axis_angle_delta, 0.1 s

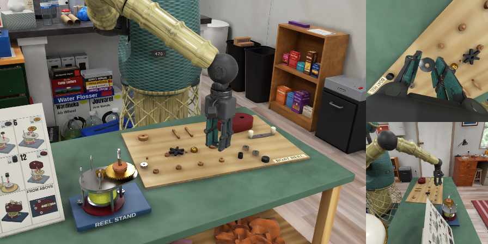R 731 197 89, 0 0 -100, -67 -74 0, 35. Camera 1755 50 631, -91 3 -42, 3 100 2

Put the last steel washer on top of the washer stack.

position: 2.4 -3.2 3.3; rotation: -0.22 0.94 -0.24 0.2; gripper: 3.1
